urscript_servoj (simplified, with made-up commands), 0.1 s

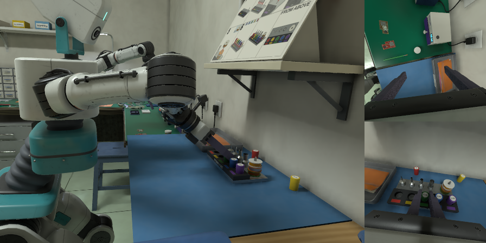R joints 107 51 -117 127 -143 73 99, 547 -227 49, 76 -11 -64, -14 -99 0, 24. L joints 121 56 -96 116 97 -87 -38, 465 222 169, 37 -5 -93, 92 -13 37, 128. Torso joints 208. Base. Camera 111 -880 326, 37 91 -21, 93 -37 4
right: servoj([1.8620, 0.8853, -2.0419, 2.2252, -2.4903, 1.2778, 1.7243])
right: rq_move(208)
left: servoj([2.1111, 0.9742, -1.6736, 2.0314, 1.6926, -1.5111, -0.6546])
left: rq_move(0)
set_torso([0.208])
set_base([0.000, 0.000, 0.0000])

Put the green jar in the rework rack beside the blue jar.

right: servoj([1.8721, 0.8827, -2.0508, 2.2249, -2.4853, 1.2736, 1.7274])
right: rq_move(178)
left: servoj([2.1122, 0.9737, -1.6728, 2.0302, 1.6939, -1.5122, -0.6555])
set_base([0.000, 0.000, -0.0006])
